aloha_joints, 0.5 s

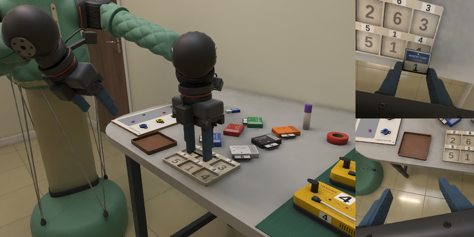R joints 66 20 -57 80 -85 95 -67, 843 46 968, -31 49 -82, 84 54 0, 80. L joints 69 26 -61 64 63 -98 133, 996 218 874, -1 2 -100, 98 19 0, 42. Torso joints 657. Camera 1453 -58 1141, -84 42 -33, 46 88 -5
[1.198, 0.445, -1.063, 1.119, 1.092, -1.718, 2.317, 0.38, 1.151, 0.344, -0.996, 1.392, -1.480, 1.662, -1.176, 0.73, 0.657]

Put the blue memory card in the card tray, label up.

[1.200, 0.437, -1.061, 1.103, 1.090, -1.716, 2.322, 0.26, 1.152, 0.346, -0.995, 1.392, -1.476, 1.667, -1.178, 0.73, 0.657]
